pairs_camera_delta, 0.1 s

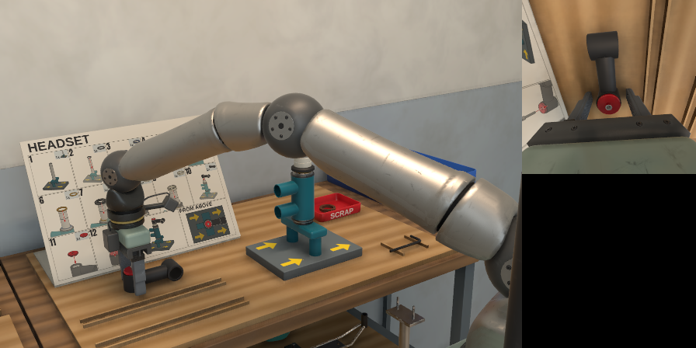R -248 207 1191, 3 95 30, 52 25 -82, 62. Camera 581, -3 -95 -30

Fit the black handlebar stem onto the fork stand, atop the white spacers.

position x=+0 y=+0 z=+0 grip=-34
